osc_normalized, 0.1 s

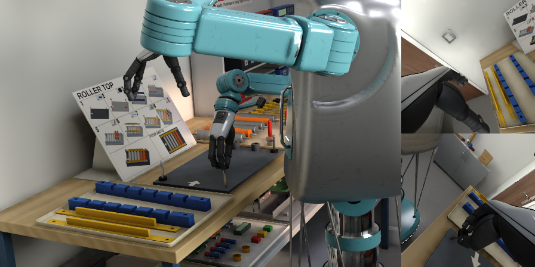R 322 -197 81, 0 0 -100, 34 94 0, 18, tips 14 29 125, 21 63 125, 4 61 125. L 412 89 336, 0 0 -100, -100 0 0, 96, tips 15 12 123, 21 -106 124, 4 -106 125. Base. Camera 69 1482 623, 18 -95 -26, -98 -16 -8

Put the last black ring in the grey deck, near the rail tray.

[0.000, 0.000, -0.009, 0.000, 0.000, 0.000, 0.93, 0.000, 0.000, 0.000, 0.000, 0.000, 0.000, 0.000, 0.000, 0.000, 0.000, 0.000, 0.000, 0.000, 0.000, 0.000, -1.00, 0.000, 0.000, 0.000, 0.000, 0.000, 0.000, 0.000, 0.000, 0.000, 0.000, 0.000, 0.000]
